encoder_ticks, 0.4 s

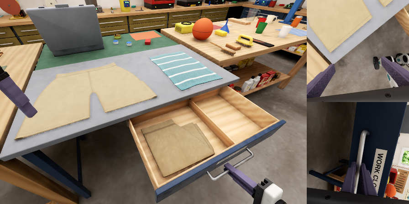R joints -30 63 -22 105 -138 -16 -90, 397 -286 737, 79 48 -38, 32 19 93, 12. L joints -3 113 14 107 115 -92 21, 363 437 1056, 0 0 -100, 0 -100 0, 128. Torso joints 347. Base. Head 6 43. Camera 152 8 1321, 73 7 -68, 10 -100 0
1708,2760,1795,3246,476,1864,1025,12,2010,3329,2204,3262,3351,996,2284,128,347,0,0,2048,2112,2537

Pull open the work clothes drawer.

1684,2769,1805,3246,480,1850,1022,0,2011,3329,2204,3263,3351,995,2285,128,347,0,0,2048,2113,2537
